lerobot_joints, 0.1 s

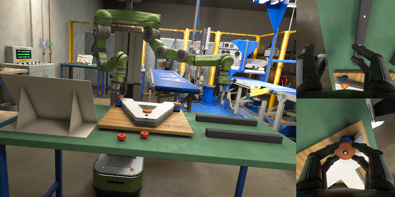R joints -36 -23 60 73 123 144 4, 377 18 114, 0 0 -100, -91 42 0, 29, tips 19 -22 145, 18 22 145, -18 23 145, -18 -24 145. L joints 60 42 31 22 141 118 -100, 376 713 161, 1 0 -100, 100 0 1, 91, tips 19 23 146, 18 -84 143, -18 -84 142, -18 23 146. Torso joints 831. Base. Camera 1713 230 402, -98 -1 -21, -3 100 8
{"right_j1.pos": -35.7, "right_j2.pos": -22.6, "right_j3.pos": 60.1, "right_j4.pos": 73.4, "right_j5.pos": 123.3, "right_j6.pos": 143.8, "right_j7.pos": 3.8, "right_grip.pos": 23, "right_thumb_x.pos": 19.0, "right_thumb_y.pos": -22.4, "right_thumb_z.pos": 145.5, "right_index_x.pos": 18.4, "right_index_y.pos": 22.3, "right_index_z.pos": 145.3, "right_middle_x.pos": -18.4, "right_middle_y.pos": 22.5, "right_middle_z.pos": 145.2, "right_ring_x.pos": -18.4, "right_ring_y.pos": -23.8, "right_ring_z.pos": 145.4, "left_j1.pos": 60.3, "left_j2.pos": 42.2, "left_j3.pos": 31.2, "left_j4.pos": 22.3, "left_j5.pos": 140.8, "left_j6.pos": 117.7, "left_j7.pos": -99.9, "left_grip.pos": 72, "left_thumb_x.pos": 18.9, "left_thumb_y.pos": 22.7, "left_thumb_z.pos": 146.4, "left_index_x.pos": 18.4, "left_index_y.pos": -83.8, "left_index_z.pos": 142.6, "left_middle_x.pos": -18.4, "left_middle_y.pos": -83.6, "left_middle_z.pos": 142.2, "left_ring_x.pos": -18.4, "left_ring_y.pos": 23.2, "left_ring_z.pos": 146.2, "t1.pos": 831.4, "forward.pos": 0.0, "left.pos": 0.0, "turn_left.pos": 0.0}

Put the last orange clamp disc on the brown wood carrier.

{"right_j1.pos": -35.7, "right_j2.pos": -21.7, "right_j3.pos": 56.2, "right_j4.pos": 74.7, "right_j5.pos": 126.0, "right_j6.pos": 140.3, "right_j7.pos": 6.5, "right_grip.pos": 11, "right_thumb_x.pos": 18.2, "right_thumb_y.pos": -12.1, "right_thumb_z.pos": 142.2, "right_index_x.pos": 18.4, "right_index_y.pos": 6.8, "right_index_z.pos": 140.0, "right_middle_x.pos": -18.4, "right_middle_y.pos": 7.6, "right_middle_z.pos": 140.2, "right_ring_x.pos": -18.4, "right_ring_y.pos": -8.3, "right_ring_z.pos": 140.6, "left_j1.pos": 60.3, "left_j2.pos": 42.2, "left_j3.pos": 31.2, "left_j4.pos": 22.3, "left_j5.pos": 140.8, "left_j6.pos": 117.7, "left_j7.pos": -99.9, "left_grip.pos": 72, "left_thumb_x.pos": 18.9, "left_thumb_y.pos": 22.8, "left_thumb_z.pos": 146.4, "left_index_x.pos": 18.4, "left_index_y.pos": -83.4, "left_index_z.pos": 143.0, "left_middle_x.pos": -18.4, "left_middle_y.pos": -84.1, "left_middle_z.pos": 142.5, "left_ring_x.pos": -18.4, "left_ring_y.pos": 23.5, "left_ring_z.pos": 146.0, "t1.pos": 831.4, "forward.pos": 0.0, "left.pos": -0.1, "turn_left.pos": 0.0}
